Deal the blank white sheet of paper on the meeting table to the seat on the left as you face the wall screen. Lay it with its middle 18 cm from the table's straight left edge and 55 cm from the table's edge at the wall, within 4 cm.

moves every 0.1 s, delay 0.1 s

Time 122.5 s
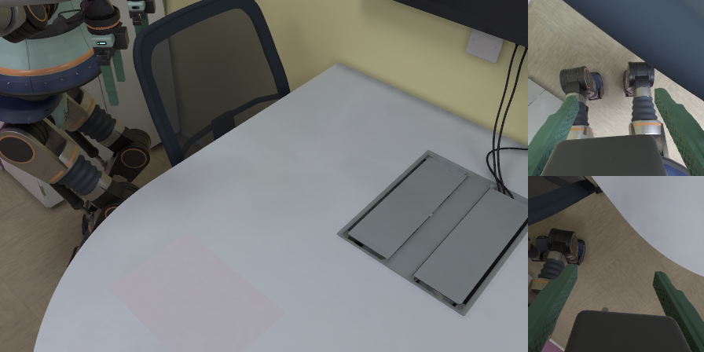C543 R422665491500600499503499400080e355600467 L421687577500600500504500400080e434636647

hold
R502501496500501500500
R504503489500503499500
R510508477499506498500
R516513464499510497500
R519517456499512496500
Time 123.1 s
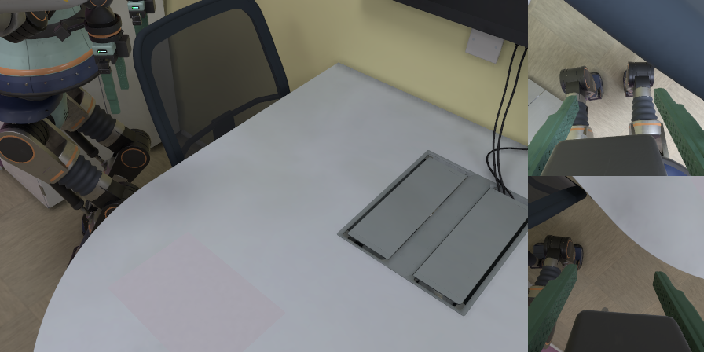C543 R425667484502600498496498400080e355601467 L421687577500600499504499400080e434636647

R519518453498513495500
R519518453498513496500e507506496
R520519454498513496500
R520521454498513496500
R519522455498513495500
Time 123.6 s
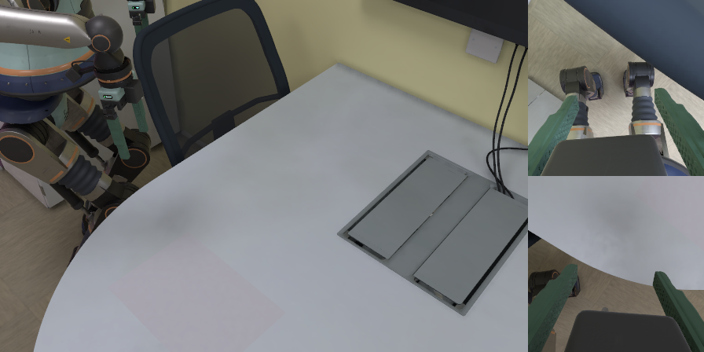C543 R436679456509599495470497405080e360608462 L421687577500600499504499400080e434636647

R518523456498513495500
R518525457498513496500
R518526458498513496500
R518529458498513495500
R516527465498512495500
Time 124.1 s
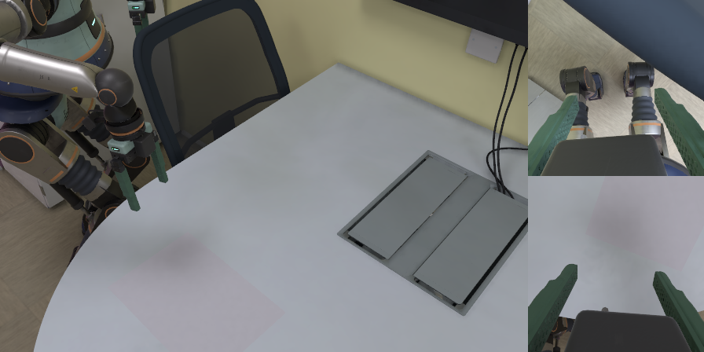C543 R444691435513599490450498414080e366618459 L421687577500600499504499400080e434636647

R511522475498509497500e511523496
R509518481498507497500e509526496
R509516482498506497500
R508521481499507497500
R507528479499509497500
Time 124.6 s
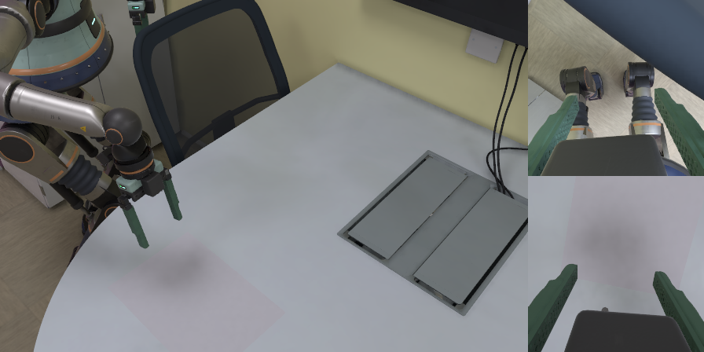C543 R448702422517597485437499422080e371635456 L421687577500600499504499400080e434636647

R509527484499508497500
R506518489498506499500
R503510495
hold
hold
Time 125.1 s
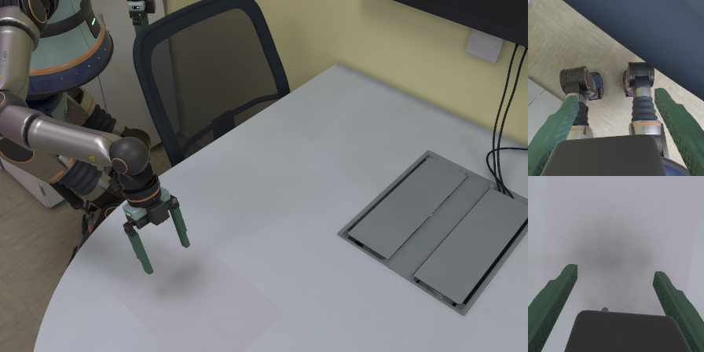C543 R451713416518597482429500429080e376654458 L421687577500600499504499400080e434636647

hold
R501500500
hold
R500500500
R500506499
R500518499
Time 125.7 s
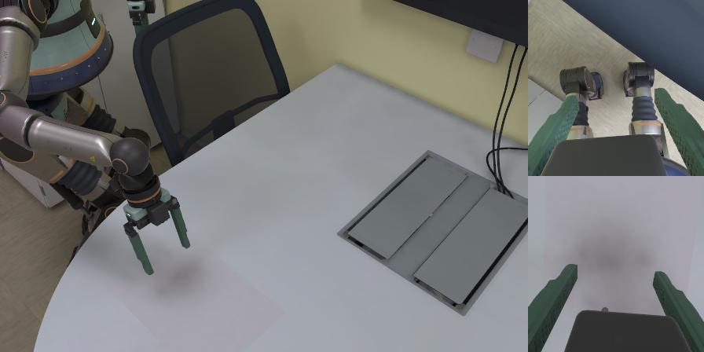C543 R451713416518597482429499429080e376654458 L421687577500600500504500400080e434636647

R500528500
R500530500
R500525500500500499500
R500519500
R500511500
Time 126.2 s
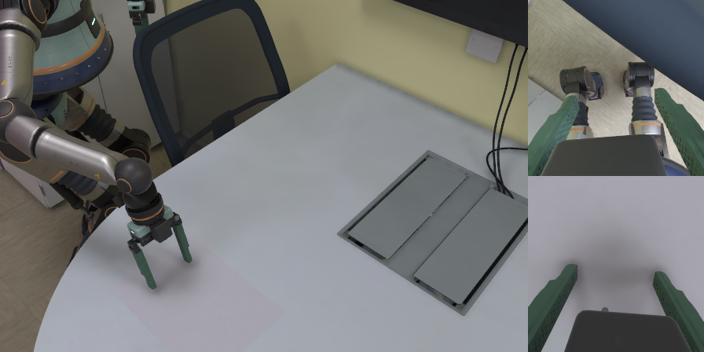C543 R451726416518597482429500429080e377660460 L421687577500600499504499400080e434636647

hold
hold
R502506505
R504506511
R508505522
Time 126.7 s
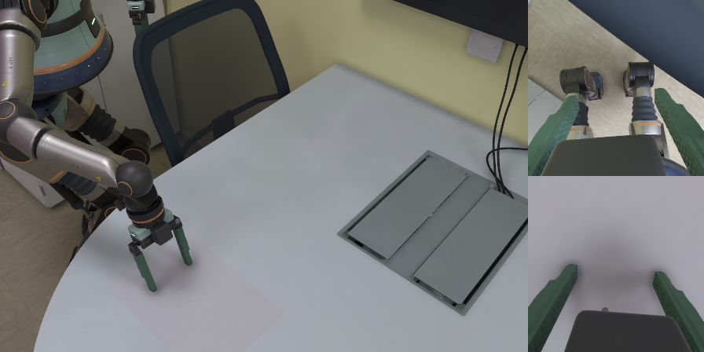C543 R451727416518596480429499429080e377661460 L421687577500600499504499400080e434636647

R511505532
R513505539
R515505545
R516505547502499500500
R516505547
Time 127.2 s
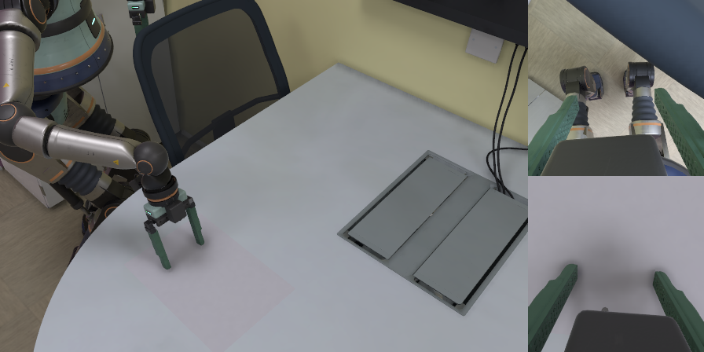C543 R457727432518596480429499429080e377663461 L421687577500600499504499400080e434636647

R516505546
R516505547
R516505547
R516505546502499500500
R516505546
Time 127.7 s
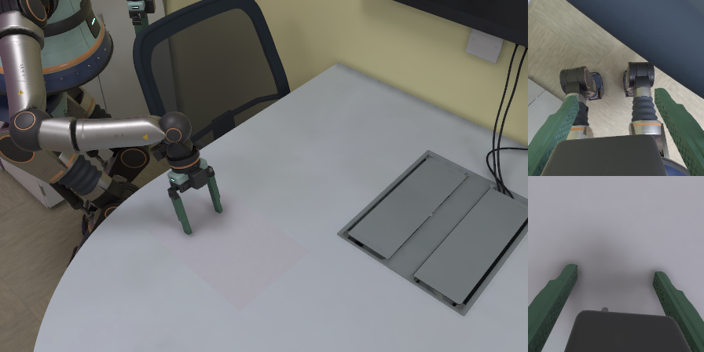C543 R466727455518596480430499429080e384670465 L421687577500600499504499400080e434636647

R516505547
R515505547
R515505546
R516505546502499500500
R516505546
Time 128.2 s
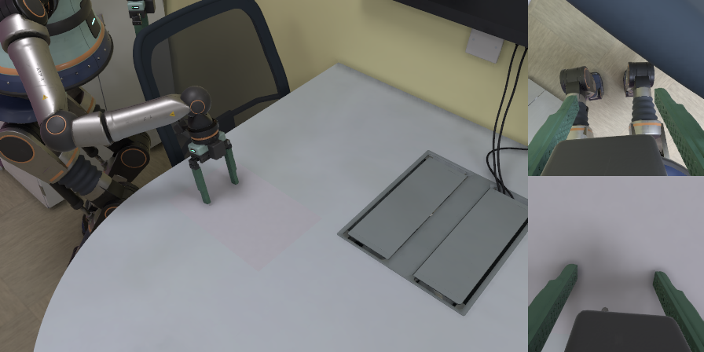C543 R476727481519596480431499428080e398678477 L421687577500600500504500400080e434636647

R516505546
R515505545
R513505540
R511504533
R507504523
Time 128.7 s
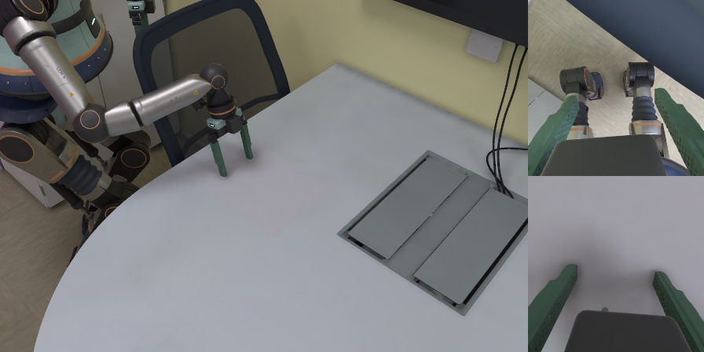C543 R484727502518596481431499428080e407682488 L421687577500600500504500400080e434636647

R505504513
R502504507
hold
hold
hold
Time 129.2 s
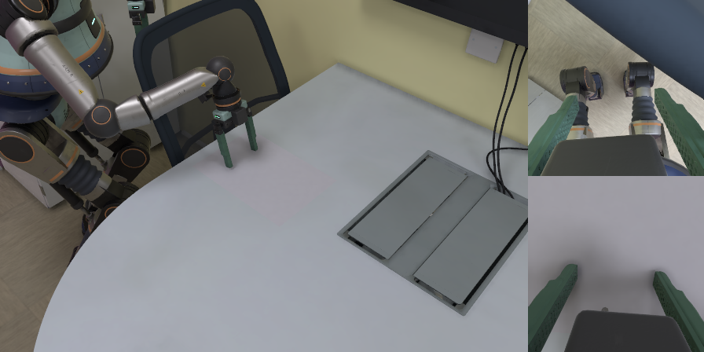C543 R486727508519596481431499428080e411682492 L421687577500600499504499400080e434636647

R500499501
R500492501
R500477500
R499465501
R498459501
R497459502e510483495
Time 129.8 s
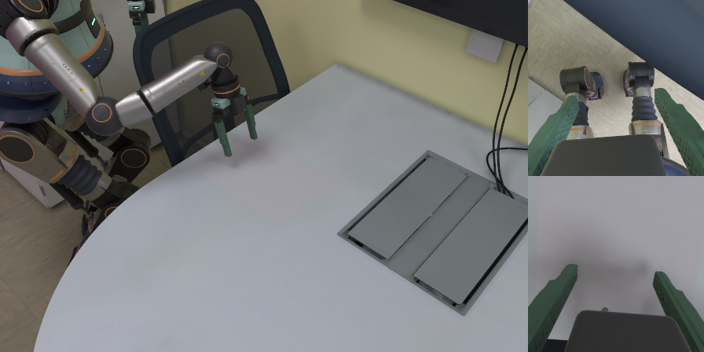C543 R486714509519597482431500428080e413679491 L421687577500600499504500400080e434636647

R496458503500499500500e511478492
R494461504e510476491
R495471504e508479493
R496483503e505486496
R498492502
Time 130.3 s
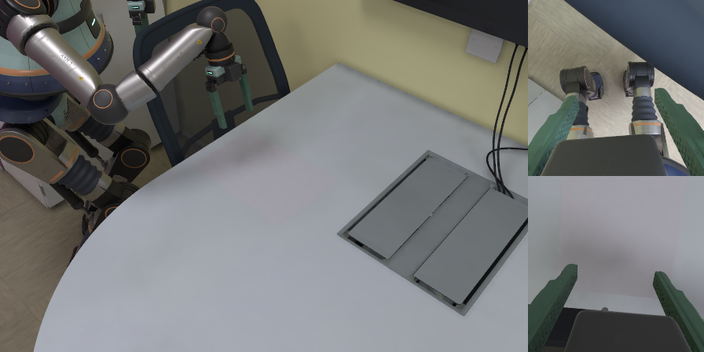C543 R484697511519596482431500427080e417669487 L421687577500600499504499400080e434636647

hold
hold
hold
hold
hold
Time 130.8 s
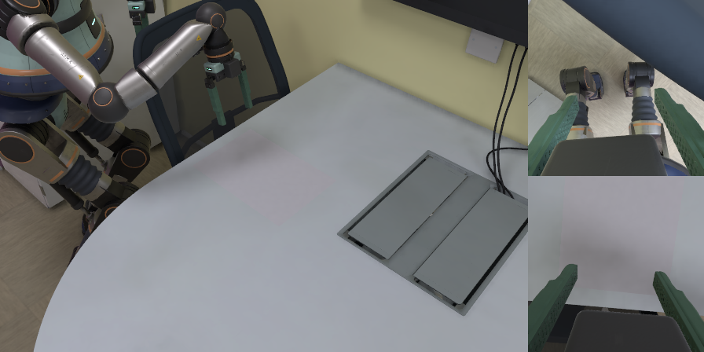C543 R483696511519597482431500427080e417668487 L421687577500600500504500400080e434636647

hold
hold
hold
hold
hold
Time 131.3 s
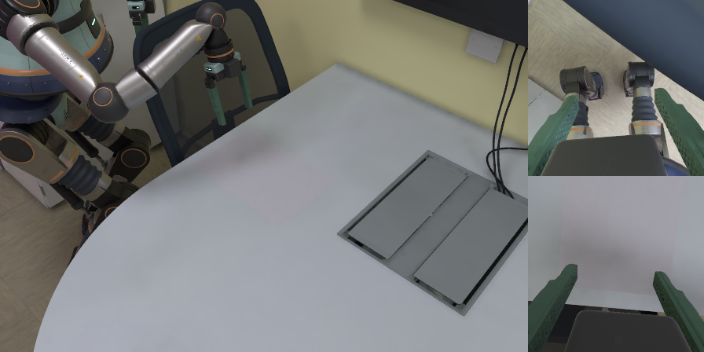C543 R483696511519597482431500427080e417668487 L421687577500600500504500400080e434636647

done
